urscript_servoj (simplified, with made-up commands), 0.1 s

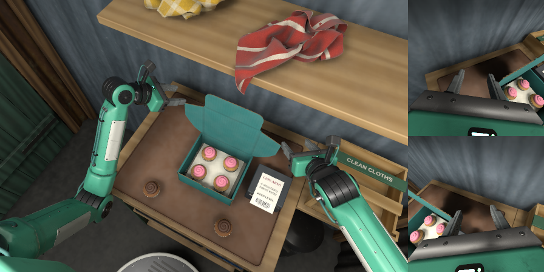R joints 71 52 -79 105 -121 36 24, 703 -172 211, 65 51 -56, 61 -79 0, 63. L joints 27 7 6 110 34 -88 156, 683 233 206, 70 -42 -58, -52 -85 -1, 52. Torso joints 717. Base. Camera 266 -96 901, 42 22 -88, 50 -87 1
right: servoj([1.2473, 0.9134, -1.3739, 1.8311, -2.1147, 0.6295, 0.4157])
right: rq_move(110)
left: servoj([0.4670, 0.1169, 0.1013, 1.9131, 0.5860, -1.5333, 2.7213])
left: rq_move(136)
set_torso([0.717])
set_base([0.000, 0.000, 0.0000])

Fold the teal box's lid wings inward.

right: servoj([1.2451, 0.9136, -1.3721, 1.8379, -2.1222, 0.6333, 0.4237])
left: servoj([0.4639, 0.1148, 0.0999, 1.9194, 0.5835, -1.5350, 2.7238])
set_base([0.000, 0.000, -0.0004])
